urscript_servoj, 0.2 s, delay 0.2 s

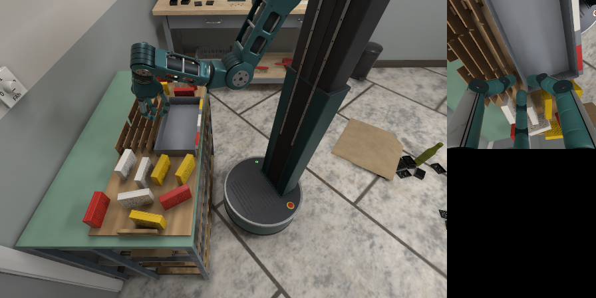R joints 12 21 94 -37 -96 -122, 492 -151 1003, 0 0 -100, -17 98 0, 21, tips 0 -19 153, 16 9 152, -16 9 152. Torso joints 831. Base. Camera 537 464 1505, -29 -55 -78, -88 47 -1
servoj([0.2048, 0.3637, 1.6331, -0.6406, -1.6725, -2.1237])
rq_move(219)
set_thumb([0.000, -0.019, 0.153])
set_index([0.016, 0.009, 0.152])
set_middle([-0.016, 0.009, 0.152])
set_torso([0.831])
set_base([0.000, 0.000, 0.0000])

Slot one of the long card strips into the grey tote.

servoj([0.2010, 0.3573, 1.6465, -0.6430, -1.6774, -2.1235])
set_middle([-0.017, 0.009, 0.153])
set_base([0.039, -0.002, -0.1099])
